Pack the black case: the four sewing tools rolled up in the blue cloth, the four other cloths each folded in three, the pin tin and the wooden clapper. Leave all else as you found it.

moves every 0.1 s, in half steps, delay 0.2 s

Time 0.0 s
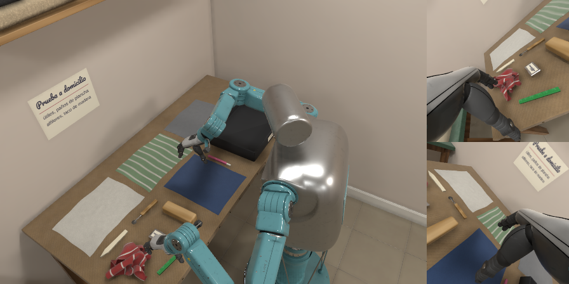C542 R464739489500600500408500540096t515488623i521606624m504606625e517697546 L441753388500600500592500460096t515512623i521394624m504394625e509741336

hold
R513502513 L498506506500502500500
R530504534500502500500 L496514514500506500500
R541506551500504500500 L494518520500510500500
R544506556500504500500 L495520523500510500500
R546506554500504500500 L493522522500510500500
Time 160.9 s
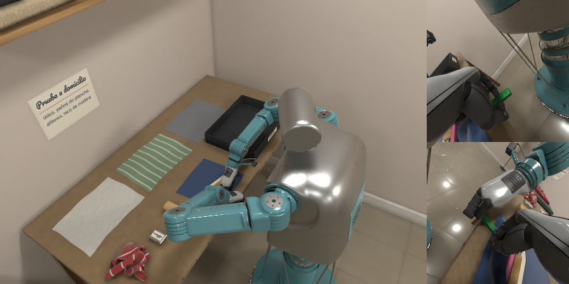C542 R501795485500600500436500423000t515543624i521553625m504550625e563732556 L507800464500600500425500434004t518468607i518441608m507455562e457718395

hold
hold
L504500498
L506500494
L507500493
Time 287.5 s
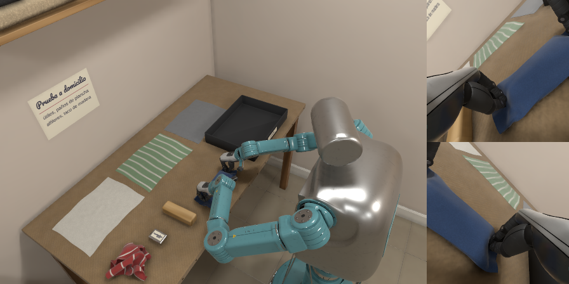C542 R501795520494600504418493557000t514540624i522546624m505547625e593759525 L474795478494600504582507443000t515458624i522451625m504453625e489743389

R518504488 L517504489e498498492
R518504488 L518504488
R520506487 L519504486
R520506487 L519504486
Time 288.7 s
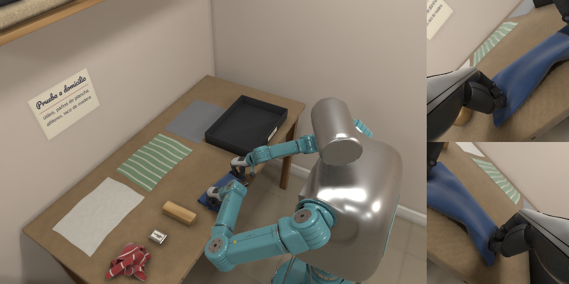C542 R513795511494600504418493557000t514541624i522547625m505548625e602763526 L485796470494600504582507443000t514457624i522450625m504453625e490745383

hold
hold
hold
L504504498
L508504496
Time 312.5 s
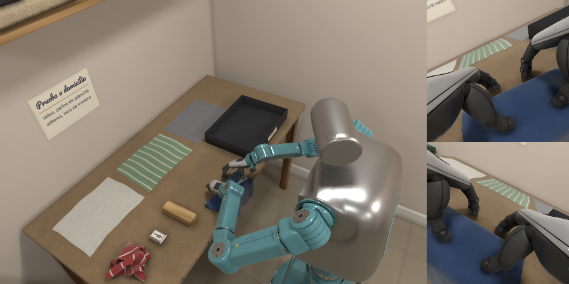C542 R506794502476594475418494556070t515505624i521590626m504590626e606767523 L492794485515594532582506444071t515497624i521410625m504410625e493750383

hold
hold
hold
hold
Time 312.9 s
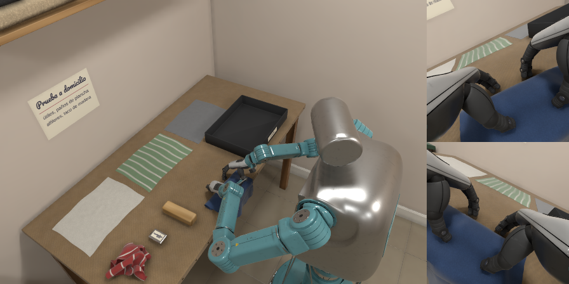C542 R506795502476594474418495556070t515505624i521589626m504590626e606767523 L491795485515594531582506444071t515496624i521410625m504410625e493750383

Rt500502500i500498500m500498500 Lt500498500
Rt500503500i500499500m500499500 Lt500495500i500502500m500501500
Rt500501500i500501500 Lt500498500i500501500m500501500
Rt500501500i500500499m500499500 Lt500496500i500503500m500502500
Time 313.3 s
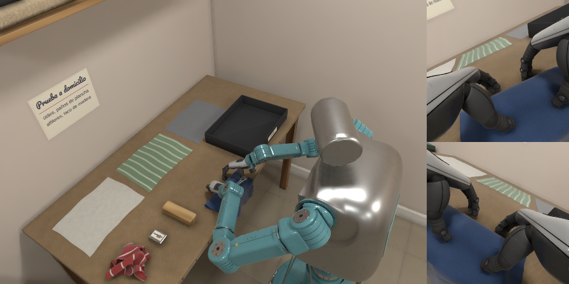C542 R506795502476594474418495556068t515505624i521588626m504589626e606767523 L491795485515594531582506444070t515495624i521410625m504410625e493750383

Rt500503500i500498500 Lt500498500i500501500m500501500
Rt500502500m500497500
Rt500502500i500498500m500499499 Lt500496500i500502500m500502500
Rt500503500i500497500m500499500 Lt500499500i500503500m500503500
Ri500497500m500496500 Lt500496500m500501500
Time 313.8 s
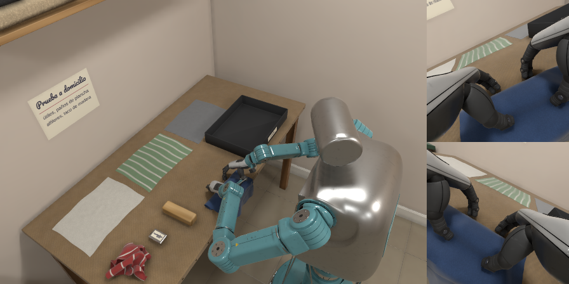C542 R506795502476594474418495556064t515508624i521587626m504587626e606767523 L491795485515594531582506444064t515492624i521413625m504412625e493750383

Ri500499500m500498500 Lt500499500m500501500
Rt500501500i500499500 Lt500498500i500501500
Rt500502500i500499500m500499500 Lt500497500i500503500m500502500
Rt500503500i500498500 Lt500498500i500504500m500504500
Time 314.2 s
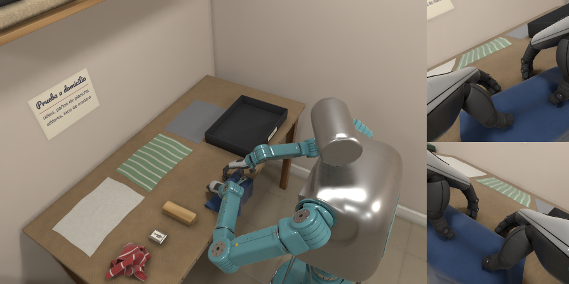C542 R506795502476594474418495556059t515511624i521584625m504584625e606767523 L491795485515594531582506444059t515489624i521415625m504414625e493750383

Rt500502500i500497500m500496500 Lm500505500
Rt500503500m500499500 Lt500497500m500501500
Rt500501500i500499500m500499500 Lt500499500m500501500
Ri500499500m500499500 Li500501500
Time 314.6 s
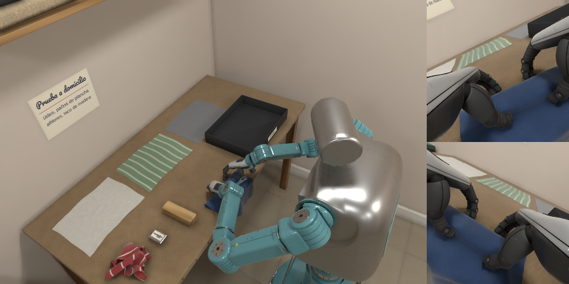C542 R506795502476594474418495556054t515513624i521582625m504582625e606767523 L491795485515594531582506444054t515488624i521419625m504418625e493750383

Rt500502500i500498500m500498500 Lt500497500i500503500m500502500
Rt500503500 Lt500498500m500504500
Ri500498500 Lt500496500m500501500
Rt500503500i500498500m500498500 Li500502500m500501500
Ri500498500 Lt500496500
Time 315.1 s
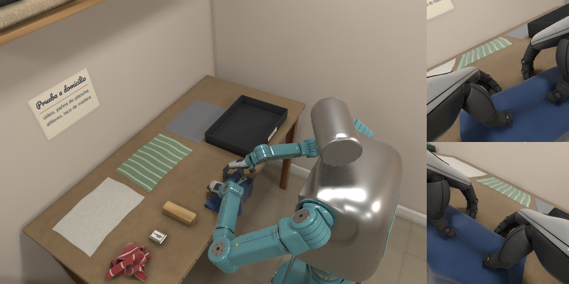C542 R506795502476594474418495556051t515515624i521580625m504580625e606767523 L491795485515594531582506444050t515486624i521421625m504420625e493750383

R500502500i500498500m500498500
Rt500503500i500497500m500498500 Lm500502500
Rm500498500
Rm500498500
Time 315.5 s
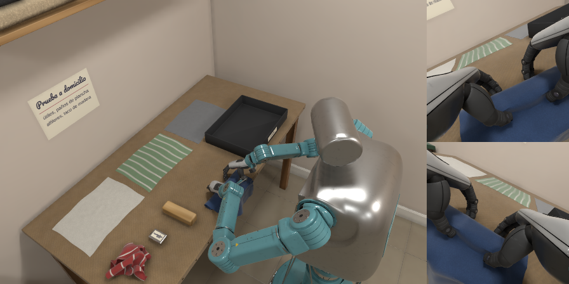C542 R506795502476594474418494556047t515516625i521578626m504579625e606767523 L491795485515594531582506444049t515485624i521422625m504420625e493750383

Rm500497500 Lt500496500i500502500
Rt500503499
Ri500497499
hold
Rt500503500
Ri500498500
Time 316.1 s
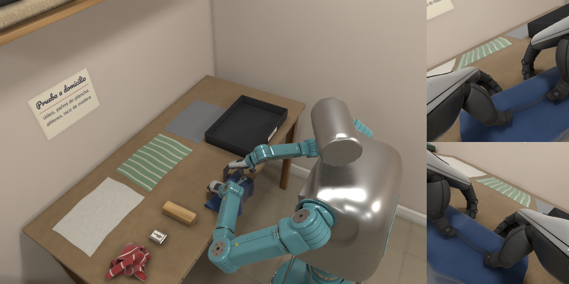C542 R506795502476594474418494556045t516517624i521577625m504578626e606767523 L491795485515594531582505444048t515485625i521423626m504420626e493750383

hold
hold
hold
hold
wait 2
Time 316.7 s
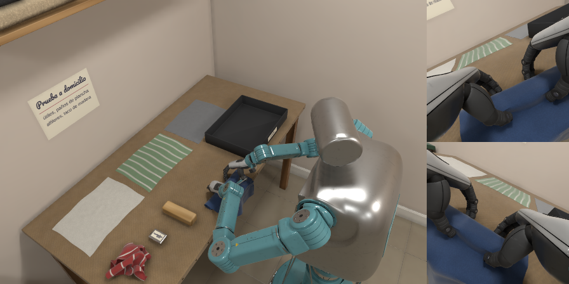C542 R506795502476594475418494556045t516517624i521577625m504578626e606767523 L491795485515594531582506444048t515485625i521423626m504420626e493750383

L501502498
R503502499 L504502498 B502500500
R507502497 L507500497 B504500500
R509502494 L509502494 B505500500
R513502492 L513502492 B507500500
R517500489 L517500489 B509500500
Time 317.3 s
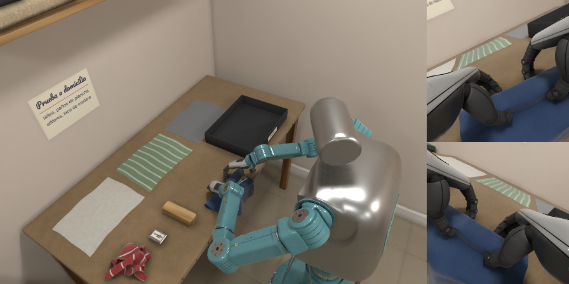C542 R506795502476594474418494556045t516517624i521576625m504577626e606767523 L492795485515594531582506444048t515485625i521423626m504420626e492750383

R518502488 L517502489 B511500500
R519502486m500498499 L519502486 B512500500
R523502484 L523500484 B514500500
R524500485e515502503 L524500485 B515500501
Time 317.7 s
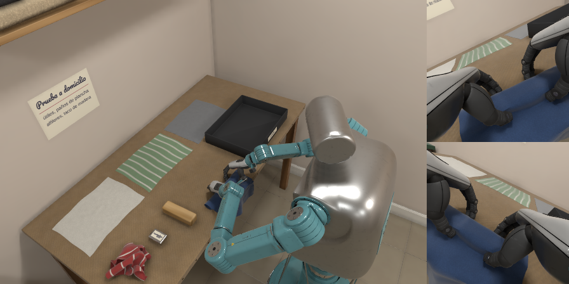C542 R506795502476594475418494556045t516517624i521576625m504577626e605768525 L492795485515594531582506444048t515485625i521423626m504420626e490751384

R525500483e515502503 L524502485 B515500501
R527502482e516504498 L525502483 B515500500
R527502482 L527500482 B516500500
R527502482 L527500482 B516500500
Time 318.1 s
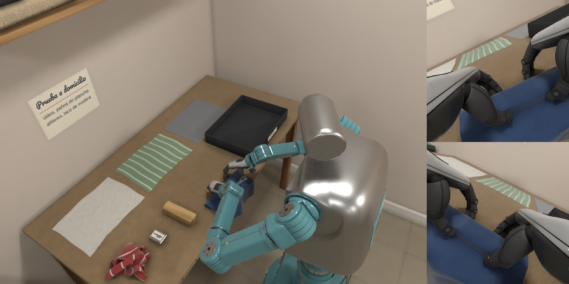C542 R506795502476594475418494556045t516517624i521576625m504577625e604769528 L492795485515594531582506444048t515485625i521423626m504420626e485753385

R525500483 L525502483 B516500500
R525500483 L525502483 B515500500
R523502484499502497500 L524500485m500502500e501500491 B514500500
R522502486 L522500486 B513500500
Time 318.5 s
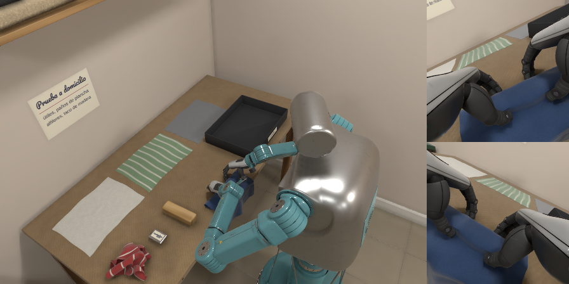C542 R506795502476594474418494556045t516517624i521576625m504577625e602770531 L491795485515594531582506444048t515485625i521423626m504420626e481754386

R520502487500500500500 L519502486 B512500500
R518502488 L517502489500502500500 B510500501
R514502490 L516502491 B508500501
R512500493 L512500493 B507500500
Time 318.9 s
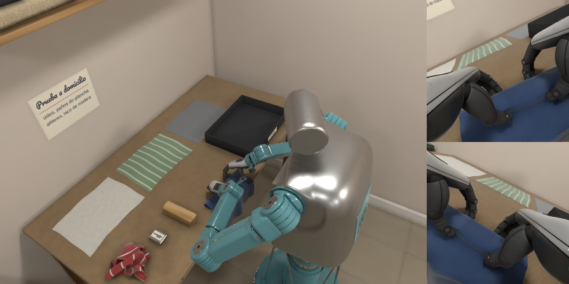C542 R505795502476594475418495557045t516516625i521576625m504577625e600771534 L491795485515594531582506444048t515485625i521423626m504421626e477755388

R509500494 L509502494 B505500500
B503500500
hold
hold
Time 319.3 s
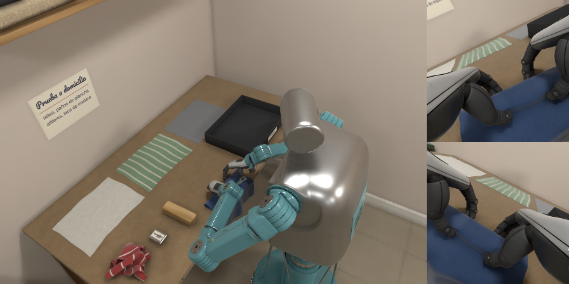C542 R505795502476594475418495557045t516516625i521576625m504577625e599772535 L491795485515594531582506443048t515485625i521423626m504421626e475756388

R500500500 L500500500
R500496500498500496500 L500496500498500496500
R499494502496500492500 L499494502496500492500
R496490502494500491500 L498490503494500491500t500496499m500502499
R496488502493500488500 L499488502492500490500
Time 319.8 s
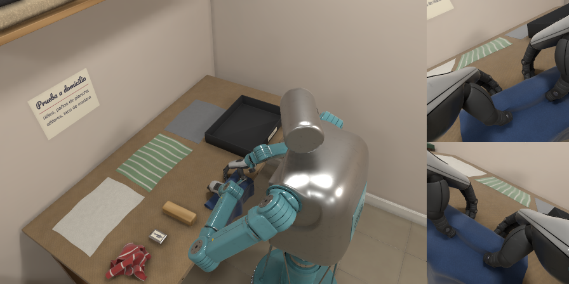C542 R506795502477594474418496557045t516517625i521576625m504577625e599772535 L491795485516594531582505443047t515484625i521423626m504421626e475755388

R496486502492500487500 L499486502492500487500i500502500
R496486502492500487500 L497486501490500486500
R496488502492500487500 L499486502490500486500
R496488502493500488500 L499488502492500487500
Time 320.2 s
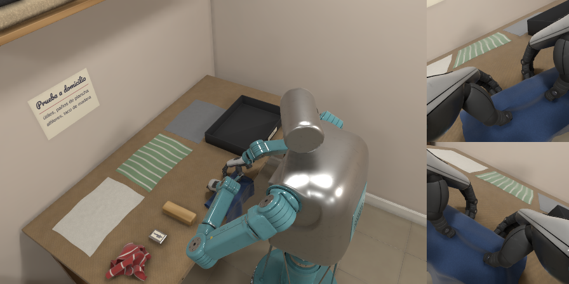C542 R505792502485594469418505557045t516517624i521576625m504577625e594771536 L491793485523594526582495443047t515484624i521423626m504421625e473753390

R497490501494500491500 L499490502494500491500
R500492500494500494500t500504500 L500492500494500494500t500497500
Rm500499500 L500494500498500496500t500498500i500502499m500501500
R499498502i500498500 L500498500
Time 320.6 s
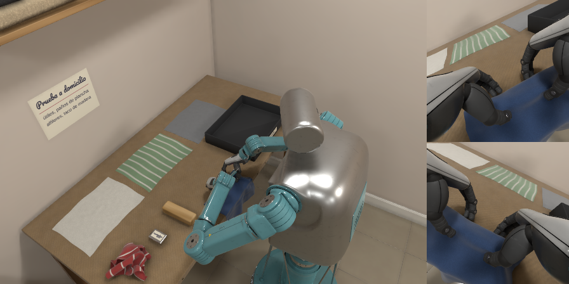C542 R505790503493593464419515556044t516517624i521576625m504576625e590769536 L491790485531593520581485444043t515481624i521424626m504422625e471751393

Rm500498500 Lt500498500i500505500m500504500
Lt500497501i500503501
Li500504501m500504501
Rt500504499 Lt499497500i500502500m500504500
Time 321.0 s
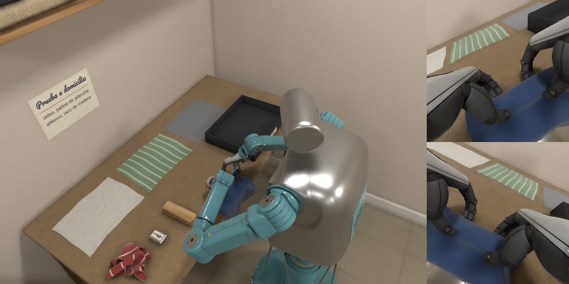C542 R505789503494593463419517556043t516518625i521576625m504576625e589769537 L491789485533592519581483444039t516479624i521427625m504424625e471751393

Ri500498500 Lt499500500m499500500
Lt500497499i500504499m500501499
hold
Lm500501500
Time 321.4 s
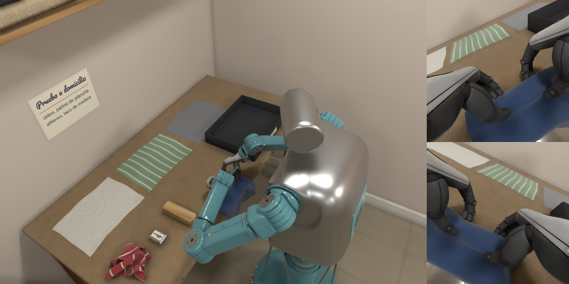C542 R505789503494593463419517556043t515518624i521575625m504576625e589769537 L491789485533593519581483444032t515476624i521431625m504428625e471751393

hold
Lt500499500
hold
hold
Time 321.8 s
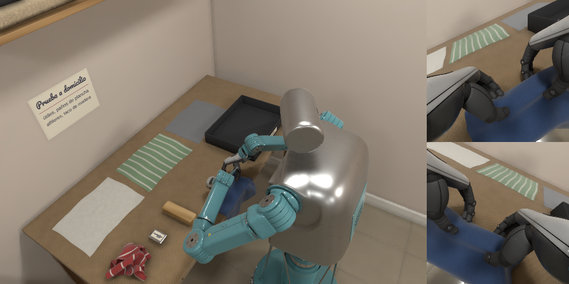C542 R505789503494593463419517556043t515518624i521575625m504576625e589769537 L492789485533593519581483444028t515474624i521434625m504428625e471751393

R501502498502500501500 L500500500502500501500t500501500i500498500
R501506498504500505500 L500500500502500504500t500504500i500495500m500499500
R503510499508500510500 L500498500504500505500t500511501i500488501m500494501
R503512499508500513500 L500496500504500505500t500505501i500495501m500499501
R501514498508500513500 L500498500504500508500t500507500i500493500m500495500
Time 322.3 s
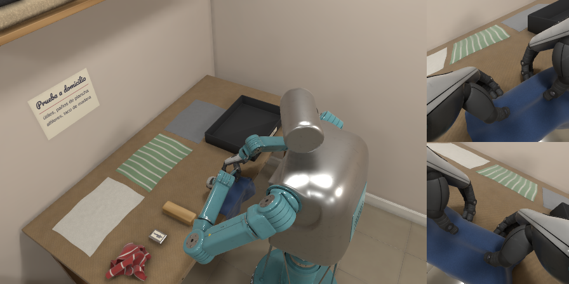C542 R505790503491593465419514556043t515518624i521575625m504576625e590769536 L491789485531593520581485444032t515476624i521431625m504427625e471751393

R501514498508500513500 L500498500504500508500t500502500i500499500m500499500
R503512499508500513500 L500498500506500506500t500507500i500493500m500493500
R504512498507500512500 L500500500504500505500t500511500i500489500m500490500
R502510497506500509500 L500502500503500507500
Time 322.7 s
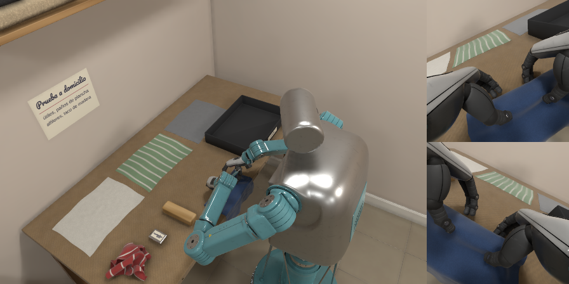C542 R505793503483594471418503557043t515518624i521575625m504576625e595771535 L491789485527594523582491443045t515483624i521423626m504423626e472752392

R501510498506500506500 L500506500503500507500t500501500i500500499m500500499
R501508498502500504500m500497500 L502510501503500507500t500502500i500499500m500498500
L500514500503500507500t500502500i500498500
L500516500502500508500
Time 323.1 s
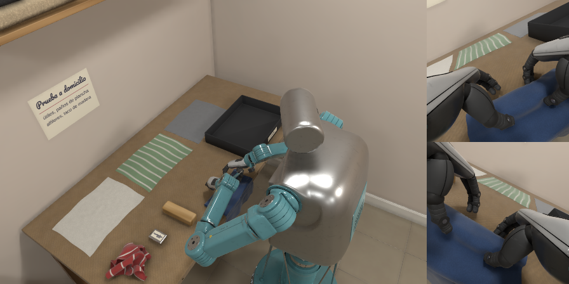C542 R505794503476594475418494557044t515517624i521575625m504577625e599772534 L491790485522594526582496443061t515491624i521416625m504416625e472752391

L500518500502500508500m500498500e503504499
L502518501501500506500
L499516502501500506500
L500512500
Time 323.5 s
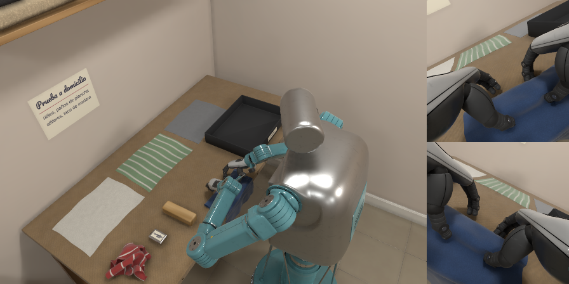C542 R505794503476594475418494557044t515517624i521575625m504577625e599772534 L491793485517595527582501443066t515494624i521413625m504412626e473754391

L500506500501500503500
L500504500
hold
hold
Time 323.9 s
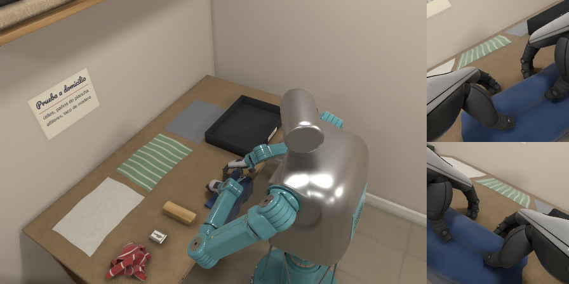C542 R505794503476594475418494557044t515517624i521575625m504577625e599772534 L491795486515595527582504443067t515494624i521413625m504412625e474755391

Rt500506500i500497500 Lt500498500i500502500m500501500
Lt500494500i500504500m500502500
Rt500507499
Lt500495500i500503500m500503500
Lt500496500i500503500m500504500
Lt500496500i500503500m500504500
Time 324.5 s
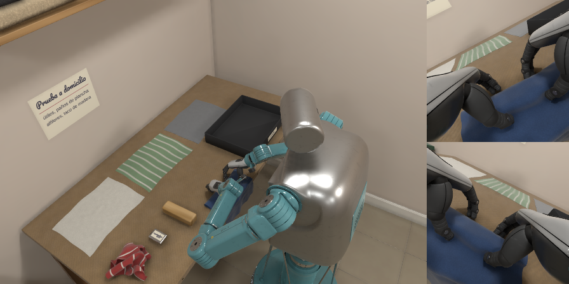C542 R505794503476594475418494557044t515517624i521575626m504577625e599772534 L491795486515595527582504443060t515489624i521416625m504412625e474755391

Li500503500m500504500
Lt500496500i500503500m500504500
Lm500504500
Lt500496500i500502500m500504500
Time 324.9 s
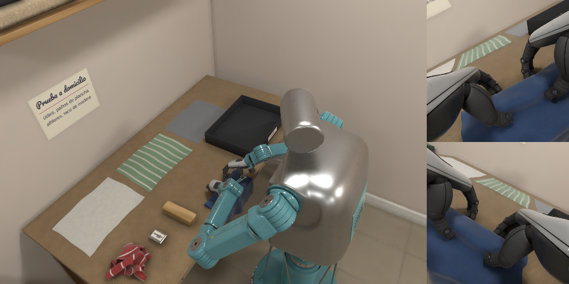C542 R505794503476594475418494557044t516518624i521575626m504577625e599772534 L491795485515595527582504443054t515487624i521420625m504416625e474755391

Lt500495500i500502500m500504500
Li500502500
Lt500495499i500503500m500503500
Lm500503500
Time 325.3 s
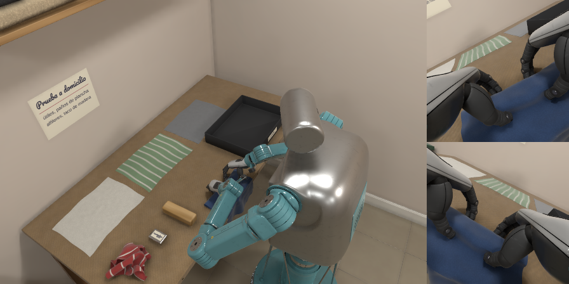C542 R505794503476594475418494557044t516518624i521575626m504577625e599772534 L491795485515595527582504443050t515485625i521422625m504419625e474755391

hold
Lt500494500m500503500
Li500503500
hold
Lm500503499
Li500504499
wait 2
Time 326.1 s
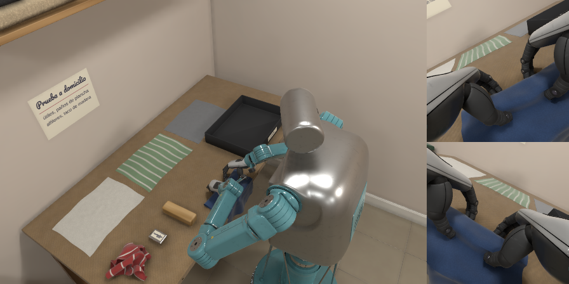C542 R505794503476594475418494557043t516518624i521575626m504577625e599772534 L491795485515595527582504443047t515485625i521423626m504421625e474755391

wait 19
R500502500 L500498500
R500498500 L500496500
R500494500 L499492502
R500492500m500497499 L499490502m500503500
R500490500i500497499m500497499 L500488500t500494499
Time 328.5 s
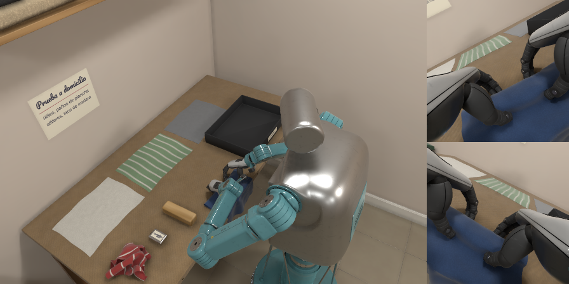C542 R505794503476594475418494557043t516518624i521575626m504577626e599772534 L491795485515595527582503443047t515485625i522424625m504421625e474755391

R500488500 L500488500i500502500m500503500
R500486500t500503500i500497499m500498500 L500486500t500496499
R500486500t500501500i500499500 L500486500t500497500i500502500m500502500
R500488500 L500488500m500502500
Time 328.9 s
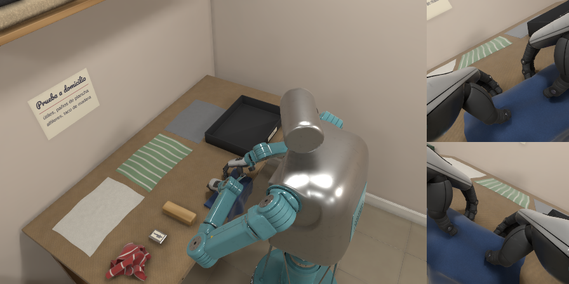C542 R505792503476594475418495557035t516523623i521572625m504574625e598772535 L491792485515595527582503443039t515479624i521426625m504424625e474754391

R500490500t500501500i500499500m500499500e493494507 L500492500t500498500i500502500m500502500
R500492500m500498500 L500494500t500498500i500502500m500502500
R500496500t499502501i500497501m500496501 L500494500t500497501i500502501m500504501
R500498500i500497501m500496501 Li500503501
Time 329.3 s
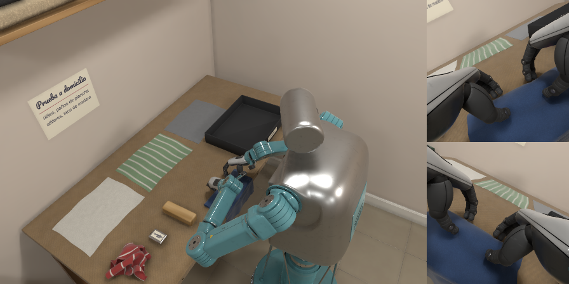C542 R505789502476594475418495557033t516524624i521571625m504572625e597771535 L491790485515595527582503443034t515476624i521429625m504426625e473754392

Rt500499500i500501500m500500501 Lt500498500i500503500m500505500
Rt500505499i500497499m500498499 Lt500497499m500502499
Rt500501500 Lt500500499m500503500
Rt500505499i500495499m500497499 Lt500501500
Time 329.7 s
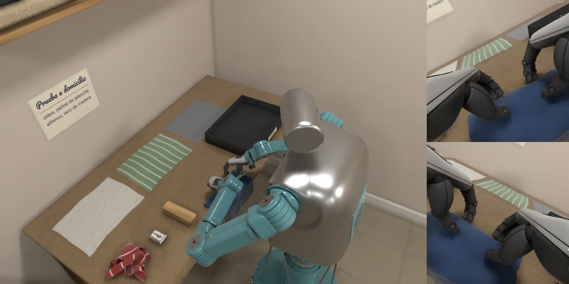C542 R505789502476594475418495557028t515526624i521569626m504569626e597771536 L491789485515595527582503443027t515473625i521432625m504431626e473753392

Lm500501500
Ri500498500
Rt500501500
Rt500496501i500503501m500501500
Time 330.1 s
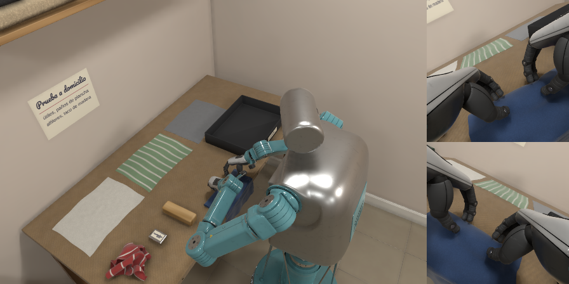C542 R505789502476594475418495557021t515530623i521564624m504566625e597771536 L491789485515595527582503443025t515473624i521433625m504433625e473753392

Rm500501501
hold
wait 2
R502492504505500496500t500496500i500504500m500504499 L496494495496500502500t500505500i500495500m500495500
R506486509509500494500t500497500i500503500m500503499 L492488490494500506500t500504500i500497500m500496500
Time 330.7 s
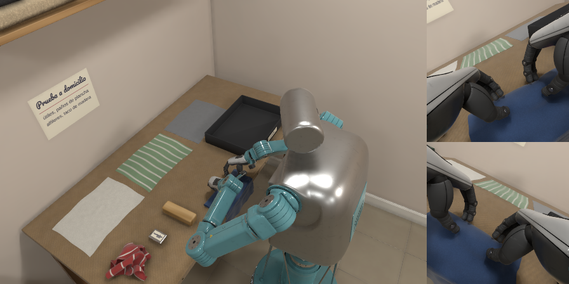C542 R505789502476594475418495557025t515527624i521567625m504567626e597771536 L491789485515595527582503443025t515474624i521433625m504433625e473753392

R507490512513500492500t500492500i500507500m500507500 L488490485491500506500t500507500i500493500m500493500
R510498514514500490500t500497500i500503500m500502500 L486496481488500507500t500503500i500497500m500497500
R509500518515500488500t500493500i500507500m500507500 L482500476486500507500t500507500i500493500m500493500
R510502521514500486500t500497500i500502500m500502500 L479502474484500509500t500502500i500498500m500498500
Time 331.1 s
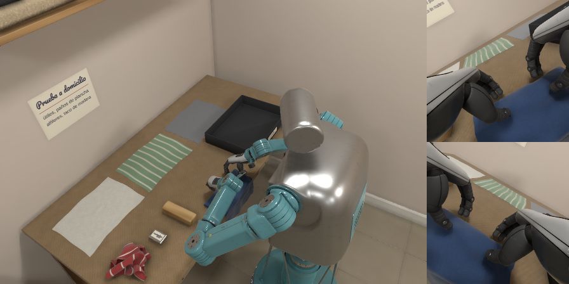C542 R506787504480596480418495556033t515523624i521571625m504571625e594770537 L489787483512596524582504443035t515478624i521428625m504428625e472752392

R511502524514500486500t500493500i500507500m500507500 L479502474483500508500t500507500i500493500m500493500
R512502522514502486500t500498500i500502500m500502500 L479502474483500508500t500502500i500498500m500498500
R510502521513502487500t500493500i500507500m500507500 L478502476483498508500t500507500i500493500m500493500
R508504520511500488500t500498500i500502500m500502500 L479502477486498507500t500502500i500498500m500498500
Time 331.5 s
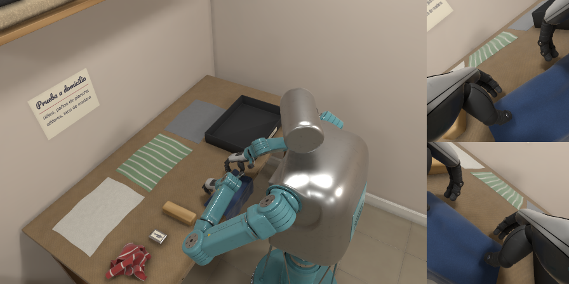C542 R509787509489599490417497556045t515517624i521577625m504577625e591768538 L485788478506599513582502443046t515483624i521423625m504422625e470750391

R508504517509500489500t500493500i500506500m500507500 L483502482488500507500t500507500i500494500m500494500
R506502513507502493500t500493500i500507500m500507500 L488502485491500503500t500507500i500494500m500494500
L494502491494500501500
R501500503501500498500
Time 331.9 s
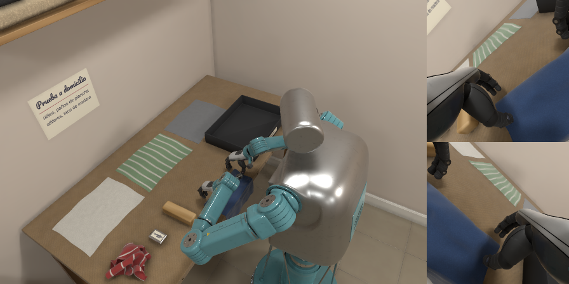C542 R511788514498600499417499556056t515512624i521582625m504582625e589767539 L481788473501600503582501443057t515489624i521417625m504417625e469748391

hold
hold
R503510499t500498500i500501500m500502500 L503508499t500502500i500498500m500498500e499498502
R506518499 L505518496
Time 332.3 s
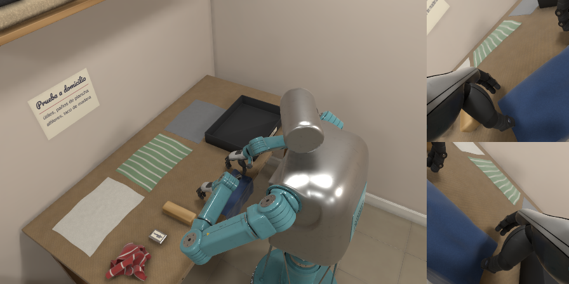C542 R512788514500600500418500557067t515506624i521588625m504588625e588767540 L480788471500600500582500443067t515494624i522412625m504412625e469747391

R506524499t500497500i500503500m500503500 L503524495t500503500i500497500m500497500
R504524498 L505524496
R503522499 L504522498
R502516501 L501516498
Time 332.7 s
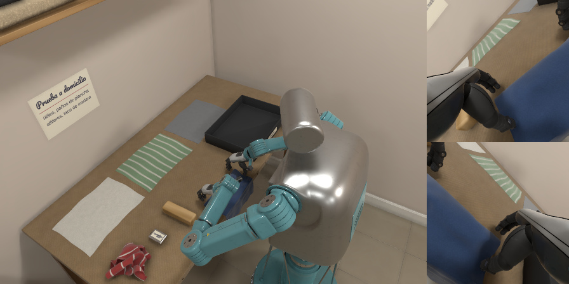C542 R512792514500600500418500557072t515504624i521590626m504591625e590767539 L480792471500600500582500443072t515497624i522409625m504409625e469748390

R500512500 L500512500
R500508500 L500508500
R500504500
L500502500
